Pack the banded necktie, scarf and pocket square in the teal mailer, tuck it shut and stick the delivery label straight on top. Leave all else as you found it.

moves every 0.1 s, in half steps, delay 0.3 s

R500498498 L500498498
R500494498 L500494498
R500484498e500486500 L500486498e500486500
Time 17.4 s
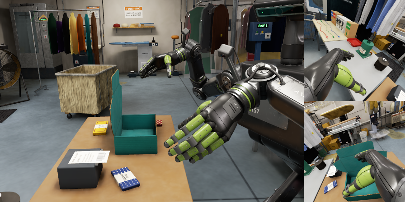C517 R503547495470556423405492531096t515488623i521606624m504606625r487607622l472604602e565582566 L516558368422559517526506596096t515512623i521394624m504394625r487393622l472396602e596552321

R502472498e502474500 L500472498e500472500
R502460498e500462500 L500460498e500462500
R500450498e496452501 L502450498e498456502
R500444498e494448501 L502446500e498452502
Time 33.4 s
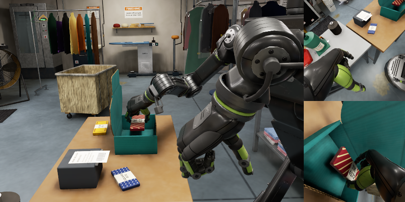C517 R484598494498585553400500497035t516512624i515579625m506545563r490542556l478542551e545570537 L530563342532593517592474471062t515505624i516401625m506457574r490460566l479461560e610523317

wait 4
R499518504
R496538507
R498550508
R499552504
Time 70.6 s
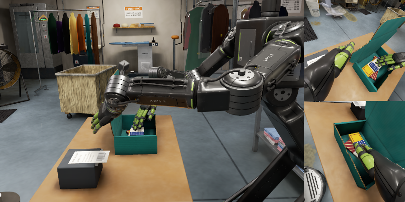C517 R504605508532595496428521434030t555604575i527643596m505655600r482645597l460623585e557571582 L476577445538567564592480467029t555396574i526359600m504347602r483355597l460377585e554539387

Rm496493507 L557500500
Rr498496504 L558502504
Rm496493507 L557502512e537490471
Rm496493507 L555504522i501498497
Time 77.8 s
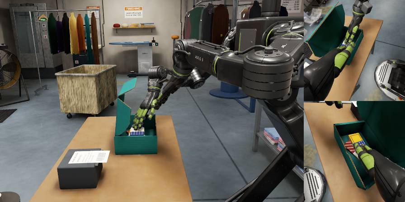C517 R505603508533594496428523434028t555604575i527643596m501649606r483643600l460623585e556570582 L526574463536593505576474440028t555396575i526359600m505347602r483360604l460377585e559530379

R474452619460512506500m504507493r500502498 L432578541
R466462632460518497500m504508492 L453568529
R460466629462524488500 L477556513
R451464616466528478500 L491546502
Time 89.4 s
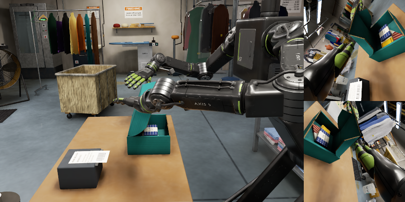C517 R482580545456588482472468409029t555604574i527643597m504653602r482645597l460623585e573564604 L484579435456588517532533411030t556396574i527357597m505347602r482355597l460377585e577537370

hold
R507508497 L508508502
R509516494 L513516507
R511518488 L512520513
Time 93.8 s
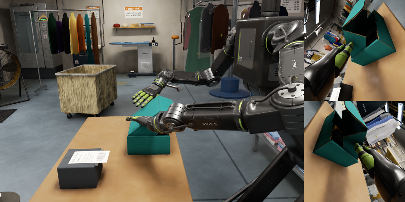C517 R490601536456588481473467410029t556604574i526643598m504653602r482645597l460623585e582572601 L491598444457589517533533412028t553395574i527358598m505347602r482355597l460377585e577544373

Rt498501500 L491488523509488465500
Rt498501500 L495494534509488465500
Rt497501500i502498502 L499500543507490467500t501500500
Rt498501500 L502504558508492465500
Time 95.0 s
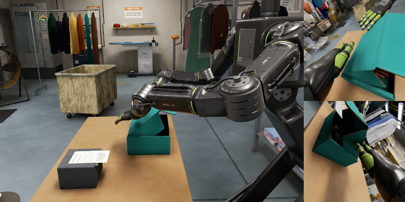C517 R490601536457588481472467410028t554605574i527643597m504653602r482645597l460623585e582572601 L490597470522593529568506427029t554395574i527357597m505347602r482355597l460377585e551543391

Rt499500500i500499502 L514532519502496490500
Rt502499500i500499501 L515536505
R502496500t502499500i501499502 L514530501
R498482510500500498500 L510514500
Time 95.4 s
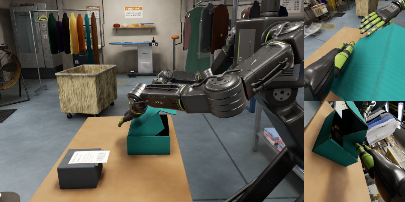C517 R490601536457588481472467410029t554605574i527644596m504653602r482645597l460623585e582572601 L493600480537587533573495432030t556396574i527357597m505347602r482355597l460377585e548546398

R496468520498500491500 L506504499i499501501
R506452522496500481500i501502498 L504502499t499499500i499501502
R521444517494500470500i499502497
R532444511493500464500 Li499501502
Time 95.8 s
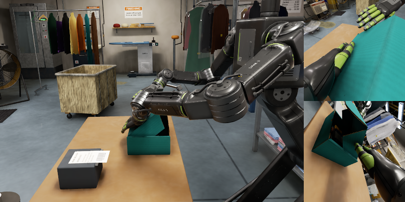C517 R490599537458589481472468410029t556604574i527643598m504653602r482645597l460623585e581570602 L495605481537587534574495433030t556396574i528356595m505347602r482355597l460377585e549548398

R538450504494498462500 Li499502503
R541454499496498462500i500501498 Lt500500501
R544456495496498462500
R544458493496498462500 L502502498498500502500t501501501i499503503
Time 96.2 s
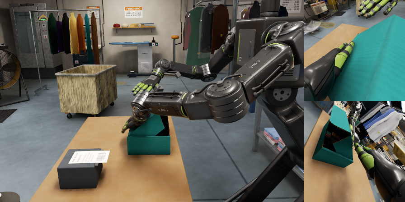C517 R495589541479595477465471411029t556604574i527642598m504653602r482645597l460623585e577564607 L495605481537587534574495433030t556396574i527355595m505347602r482355597l460377585e549548398

R545460491498498463500 Lt498500501i499503503
R546458487498498461500 L504502499t500501501i499503503
R546458485498498461500 Lt499500501
R545460483500498463500
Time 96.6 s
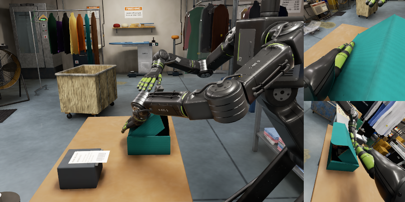C517 R505580540506597475459479411028t556604574i526641600m504653602r482645597l460623585e573559608 L494605481536587534574496433030t556396574i527356596m505347602r482355597l460377585e549548398

R545460481502500464500
R543460479502500462500
R544462475502500462500 Lt501500500
R543464472504500462500
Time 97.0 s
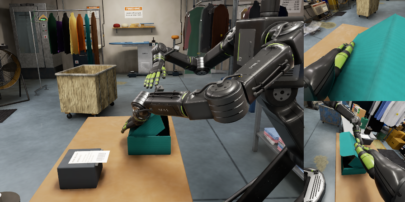C517 R516571537533591475456491411028t556604574i526641600m504653602r482645597l460623585e568556608 L494605481536587534574496433030t556396575i526356596m505347602r482355597l460377585e549548398

R543468470506502462500 Li500503503
R539472470508502463500 Lt499500500
R540474468510502463500
R538478465512504464500 Lt499500500i499503503
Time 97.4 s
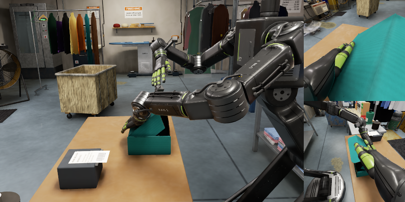C517 R526563532557579477455507411028t556604574i526641600m504653602r482645597l460623585e563554605 L494605481536587534574496433030t557396574i526356596m505347602r482355597l460377585e549548398

R536484465513506466500 Li499503503
R534488464513506466500 Lt498500500i499502503
R532492466513506466500
R526498465513506466500
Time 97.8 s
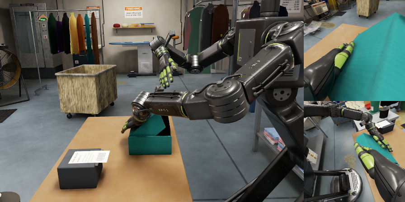C517 R534557525576562481458526413028t556604574i526641600m504653602r482645597l460623585e558554601 L494605481536587534574496433029t555396574i527358597m505347602r482355597l460377585e549548398

R524504462515508466500 Lt500500501i500501501
R521510461515508468500
R518514463515508466500
R514520464515508466500 Lt499499500
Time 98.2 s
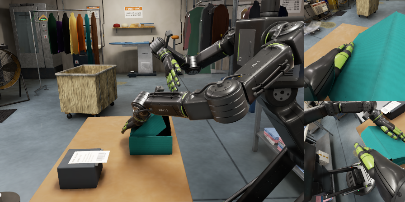C517 R541556517589543484463545419028t556604574i526641600m504653602r482645597l460623585e554555597 L495605481536587533574495433029t554396574i526358598m505347602r482355597l460377585e549548398

R510524463517510469500 Lt500499500i501500500
R508528463517510469500 Lt501500500
R506532462517510469500
R502534464516512471500
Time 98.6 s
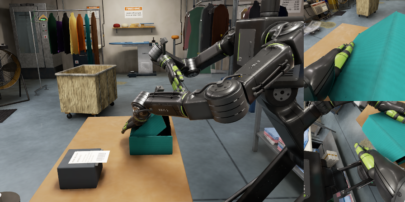C517 R545559509596522482472563428028t556604574i526641600m504653602r482645597l460623585e552558591 L495605481536587533574495433029t554396574i526358598m505347602r482355597l460377585e549548398

R497532467516512475500 Lt502501500
R491524474510508480500 Li501500500
R487516483507506487500
R491508492504504493500 Lt500500501i500499499
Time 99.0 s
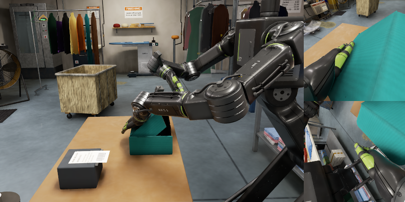C517 R545565501597503476483577439028t556604574i526641600m504653602r482645597l460623585e551562586 L495605481536587533574495433029t555396574i527357598m505347602r482355597l460377585e549548398

hold
hold
Lt498500500
R500498500 L506498499t496499500
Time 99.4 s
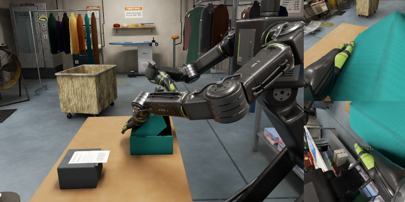C517 R543568498596495472488581443028t556604574i526641600m504653602r482645597l460623585e550563583 L495605481536587533574495433030t557396574i527357597m505347602r482355597l460377585e549548398

R490498498500500502500 L519498498500502500500
R478498495499500504500 L531498496t494498501
R472504496500502510500 L527500498t503501501
R472510498501502516500m500501499 L516502499500502500500t499500501
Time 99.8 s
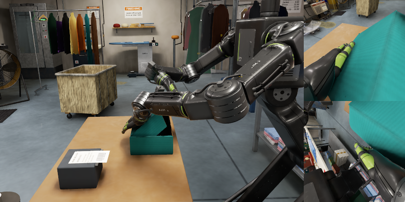C517 R542568498596495472487581443028t556604574i526641600m504653602r482645597l460623585e550563583 L496605481536587533574495432030t554396574i527356596m505347602r482355597l460377585e549548397

R473512500499500522500 Lt502502500
R477512501500500527500 Lt503502500
R481510502500500531500 Lt506503501
R484512501499500533500m500501499 Lt504502501
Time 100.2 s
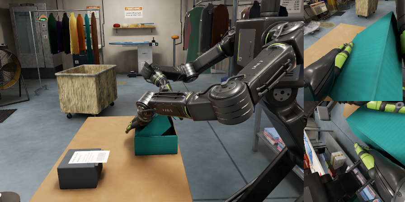C517 R536571497596505472479579443028t556604574i526641600m504653602r482644598l460623585e547561581 L499605480537587534573495432029t552395574i526356596m505347602r482355597l460377585e551548395

R484512501499500533500 Lt505502501i500501501
R484512501499500533500m501501498 Lt503502501
R486510499499500533500m501500499 L510508502499502504500
R490510500499500533500 L510510502499502506500t503502502
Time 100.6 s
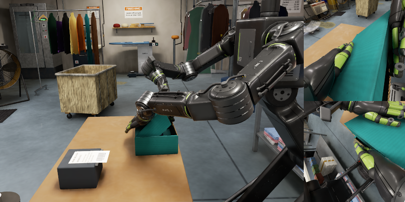C517 R533574497592526472462572443029t556604574i526641600m504654602r482645598l460623585e547560583 L498604480537586534574495433029t553395574i527356597m505347602r482355597l460377585e551548395

R496510501499500533500 L512514503496504509500t505503502
R502510500500500531500 L512518503497504514500t506503502e503500497
R512510501500500529500 L512522503497502516500t504502502
R518510502500500529500 L510526502496502520500t504502502
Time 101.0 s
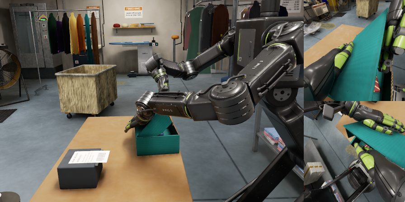C517 R531578497584546471446562442028t556604574i526642600m504652603r482645597l460623585e549559586 L498604480534587534574498433029t554396574i527357597m505347602r482355597l460377585e551548395

R520510500498500526500 L510526502497502522500t504502502
R522512501498500526500 L508526502497502522500
R524512501499500524500m501503497 L506528499497502522500t504503502
R524510501499500522500 L506530501497502524500t502502502
